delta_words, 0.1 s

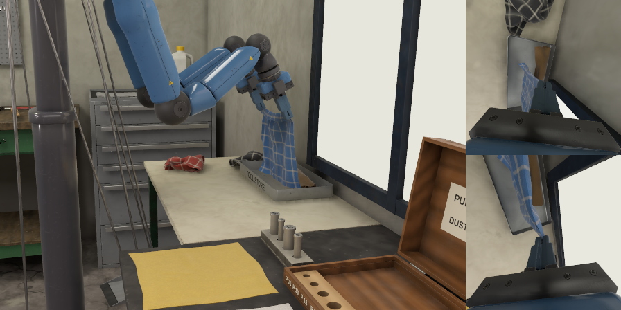R 168 226 1529, 42 90 12, 86 -44 25, 2. L 99 233 1762, 42 90 12, 86 -43 25, 2. Base. Camera 1289, 0 23 97, 100 -1 0

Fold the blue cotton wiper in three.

R right 3 down 12 away 1 tipaway 0 close 2 L right 2 down 13 away 1 tipaway 0 close 2 B500500500
